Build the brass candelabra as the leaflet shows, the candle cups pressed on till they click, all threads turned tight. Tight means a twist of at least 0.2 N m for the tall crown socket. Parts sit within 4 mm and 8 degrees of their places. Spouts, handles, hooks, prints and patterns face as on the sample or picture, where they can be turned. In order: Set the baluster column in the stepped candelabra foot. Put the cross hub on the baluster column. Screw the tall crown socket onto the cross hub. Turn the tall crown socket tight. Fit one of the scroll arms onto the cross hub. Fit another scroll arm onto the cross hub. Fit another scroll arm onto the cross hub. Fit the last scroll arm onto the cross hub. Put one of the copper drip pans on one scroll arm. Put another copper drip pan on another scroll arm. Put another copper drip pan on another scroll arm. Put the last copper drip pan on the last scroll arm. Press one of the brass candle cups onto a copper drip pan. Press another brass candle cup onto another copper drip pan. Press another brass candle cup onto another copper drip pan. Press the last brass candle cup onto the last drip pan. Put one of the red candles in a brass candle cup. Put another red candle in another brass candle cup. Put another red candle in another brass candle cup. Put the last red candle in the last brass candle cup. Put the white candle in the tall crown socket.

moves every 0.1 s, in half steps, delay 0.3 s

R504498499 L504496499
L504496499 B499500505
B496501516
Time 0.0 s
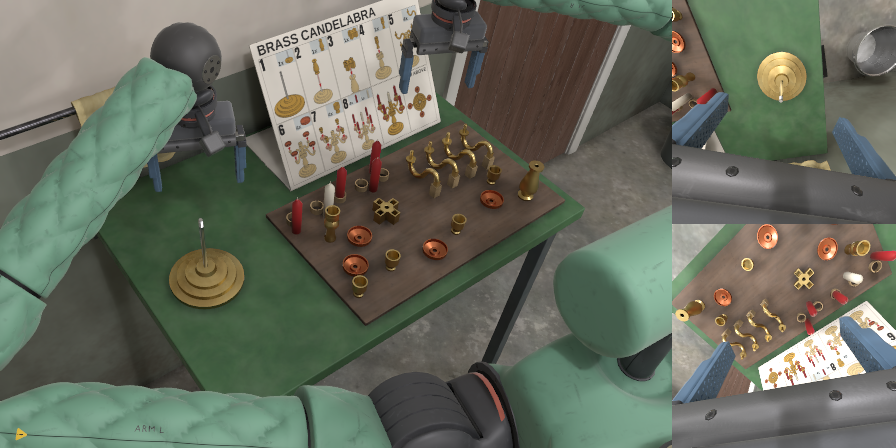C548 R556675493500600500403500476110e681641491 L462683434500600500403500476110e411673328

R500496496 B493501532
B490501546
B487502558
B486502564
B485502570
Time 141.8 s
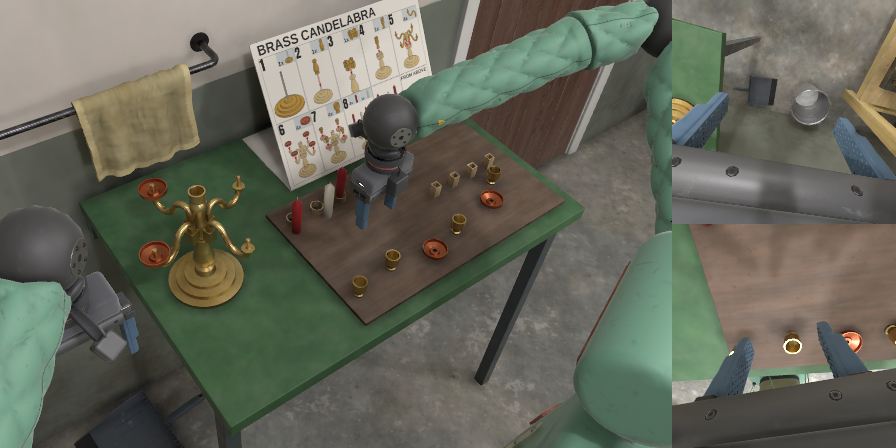C548 R537728463500600500569500572067e652641500 L440683352500600500422500438110e437674235

R595548503500496500500e582548502
R573548503500496500500e561544503
R546548502e530534506
R522536501
R509516501
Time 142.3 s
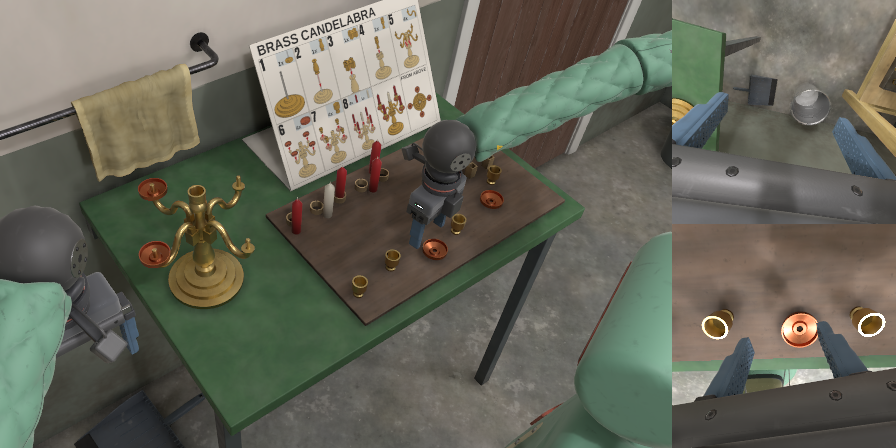C548 R562740464500600500566500576067e677652500 L440683352500600500422500438110e437674235

hold
hold
R504508499500498500500
R502518499
R502522499
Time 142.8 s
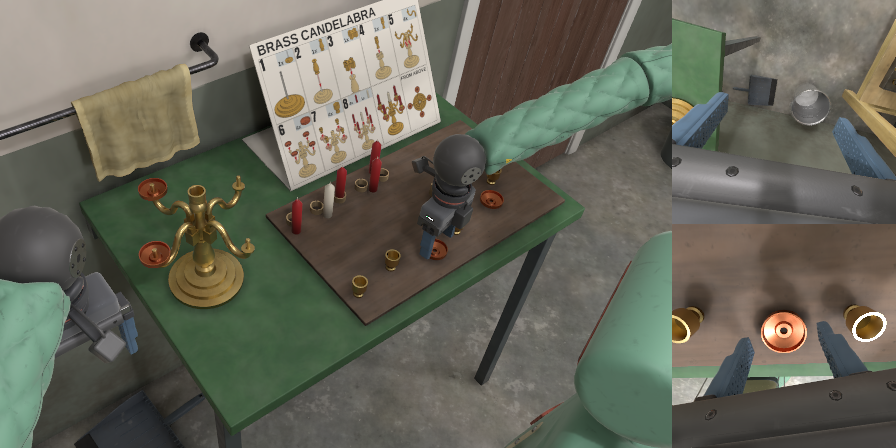C548 R566747465500600500565500576067e683657501 L440683352500600500422500438110e437674235

R502518499
R502508499
hold
hold
R502498499500500500478
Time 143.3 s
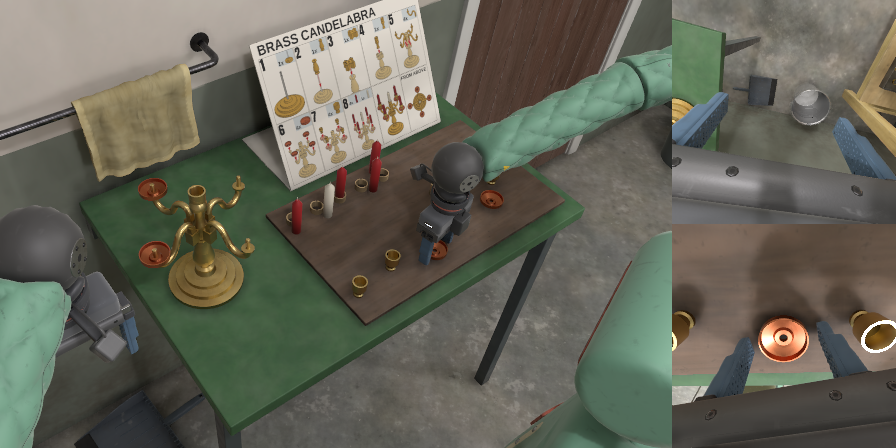C548 R567751465500600500565500576067e681659502 L440683352500600500422500438110e437674235

hold
hold
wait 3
R499476496
R491452493e487474494
R468438484e462458495
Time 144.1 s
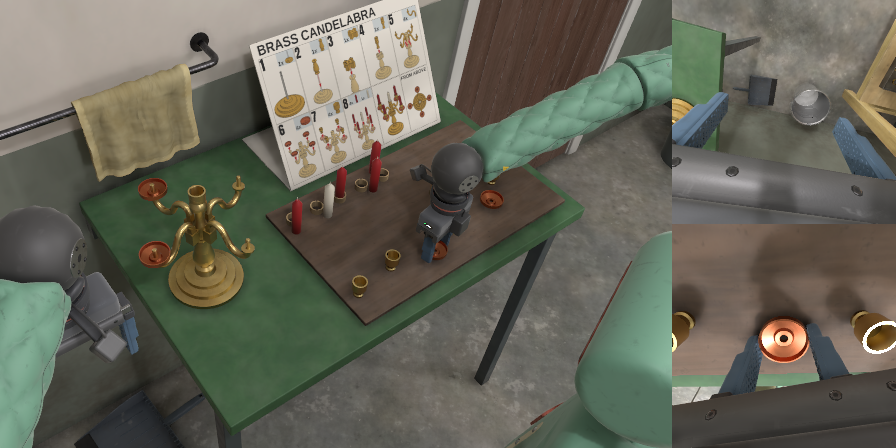C548 R566751464500600500565500576047e681659502 L440683352500600500422500438110e437674235

R445434473e435452498
R428442467501500502500e412454498
R418450464e401456498
R415452461e396458496
R417454460e397462491
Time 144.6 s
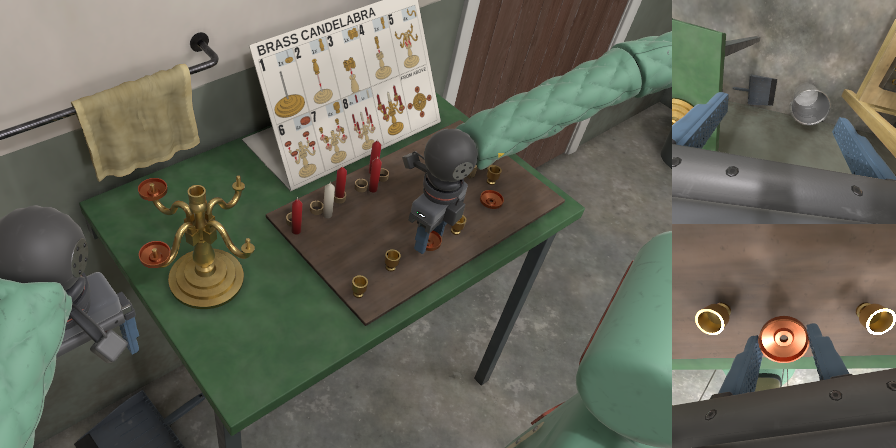C548 R561742462500600500564500576047e674651501 L440682351500600500422500438110e437674234

R417454460
R415452461501500502500
R415452459
R415454461e402470477
R418456462501500502500
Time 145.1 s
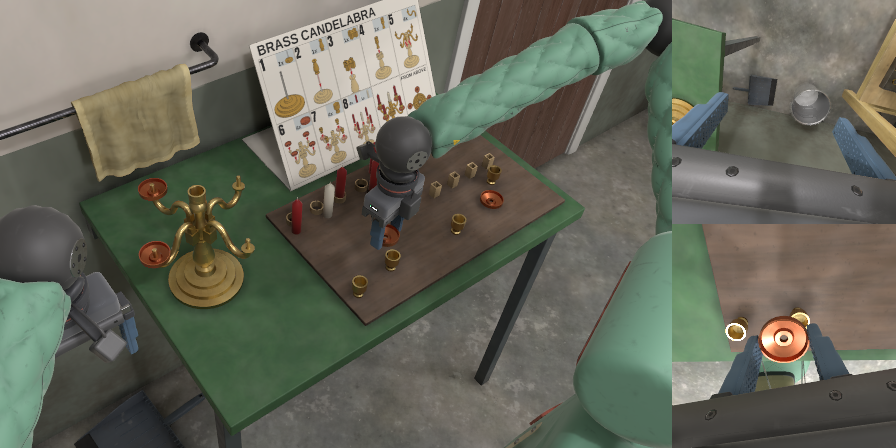C548 R537728451500600500565500576047e649639498 L440683352500600500422500438110e437674235

R417454460
R417454460
R417454460e409482467
R417452460501500502500e411482462
R417454460e413486462
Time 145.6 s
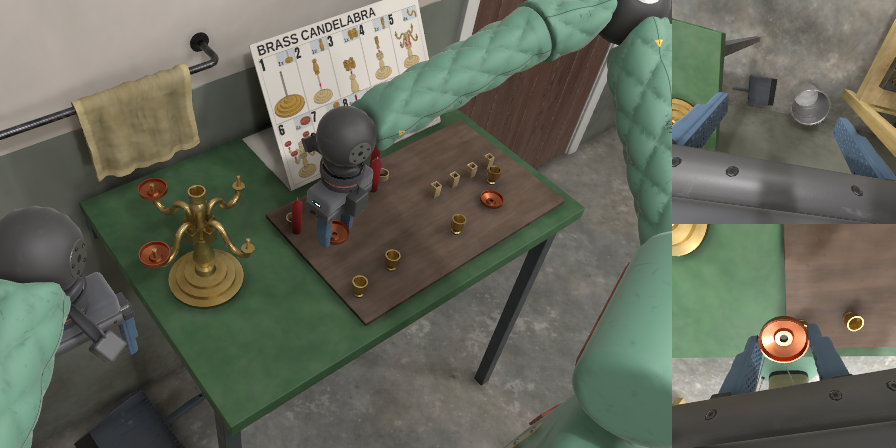C548 R513716440499600501565500576047e625631492 L440683352500600500422500438110e437674235

R422462463e417492465
R431472468
R452496479501500502500
R471516485
R491516493
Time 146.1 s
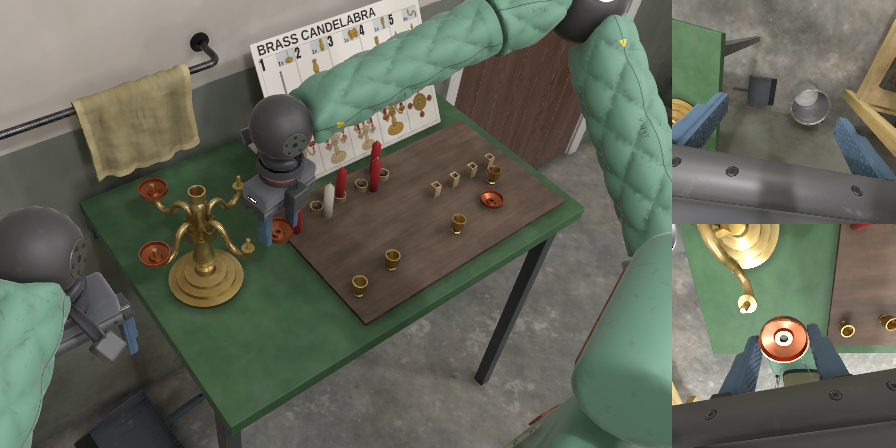C548 R492705430499600501565500576047e604625482 L440683351500600500422500438110e437673235

R499504498
hold
hold
hold
R499496503
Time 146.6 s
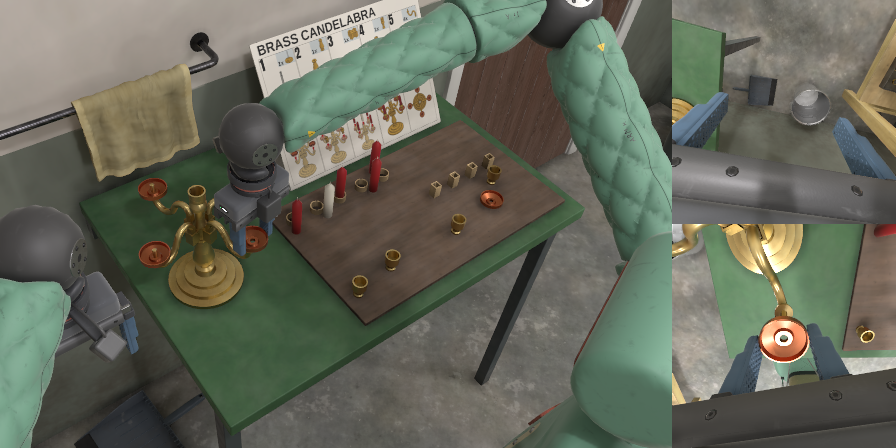C548 R482706426499600501565500576047e596626479 L440683352500600500422500438110e437673235

R498498507
R497498510
R497498510
R496498508501500502500
R498500505
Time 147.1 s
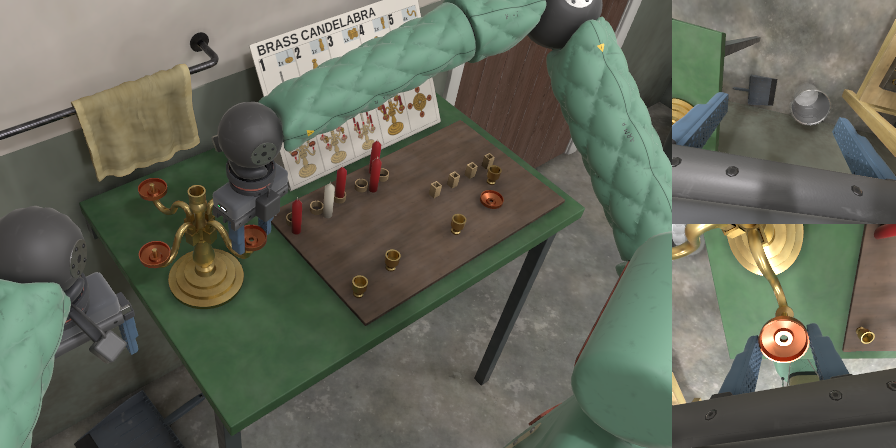C548 R482706427498600501565500576047e595627479 L440683352500600500422500438110e437673235

R500502504
R501506502
R502508499
R504508499
R504508500
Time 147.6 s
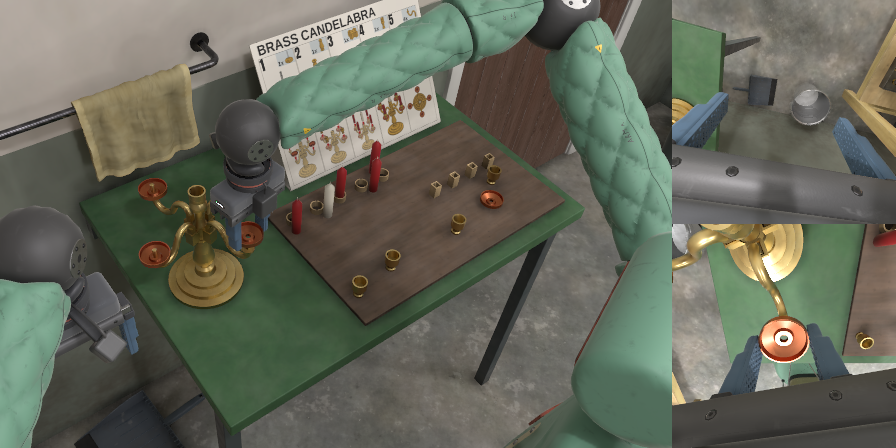C548 R480707429498600502565500576047e595628480 L440683352500600500422500438110e437673235

R503508501
R502508499
R502506499
R503506501
R503508501
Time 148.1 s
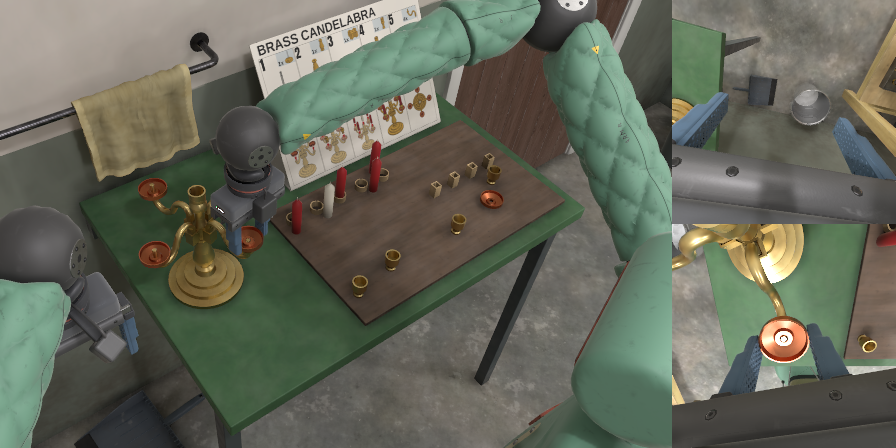C548 R480710429498600502565500576047e594629480 L440683352500600500422500438110e437673235

R502508499
R504506499
hold
hold
R502498499
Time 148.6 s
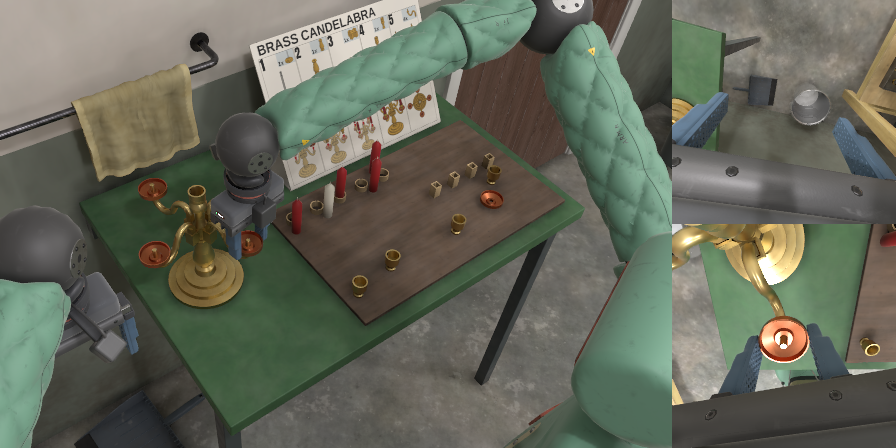C548 R480713429498600502565500576047e594630481 L440683352500600500422500438110e437673235

hold
R502500499500500500505
hold
R502498499
hold
R504496499500500500508
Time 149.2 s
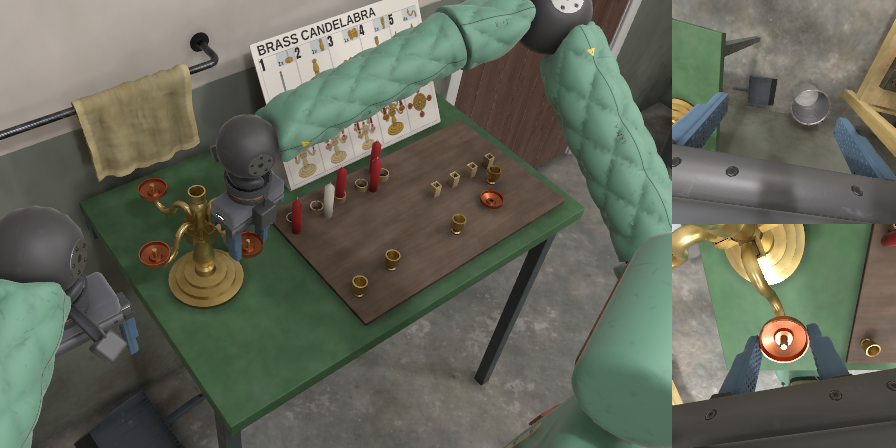C548 R480714429498600502565500576052e593630481 L440683352500600500422500438110e437673235

hold
R504492500
R505470502
R510450505
R532450516e529486502
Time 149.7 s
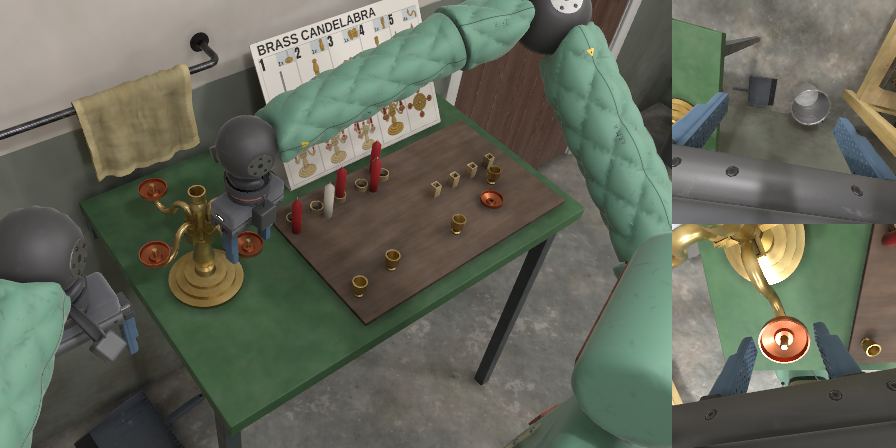C548 R480714429498600502565500576060e593630481 L440683352500600500422500438110e437673235

R556464530e550492515
R579486546e571504531
R593510555e579516541
R598524558497500499500e584522543
R597528556497500499506
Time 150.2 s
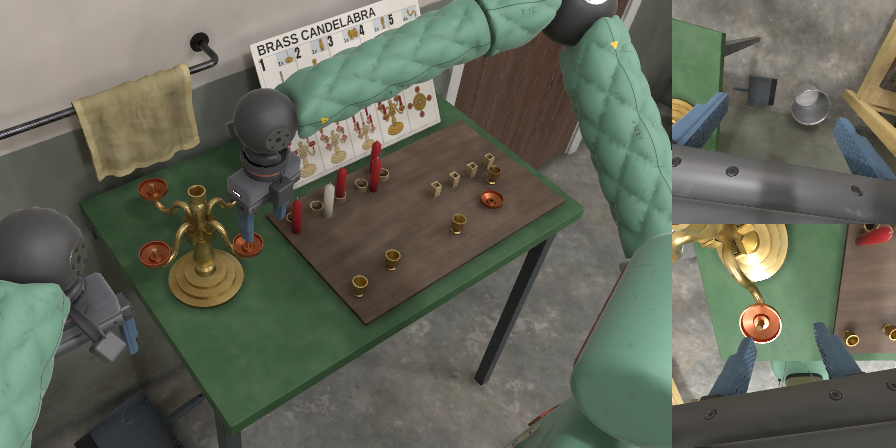C548 R488704434498600502565500576060e602627482 L440683351500600500422500438110e437673235

R597530554
R595530555
R595528556e591530526
R595528556e589530521
R597528556e592536519
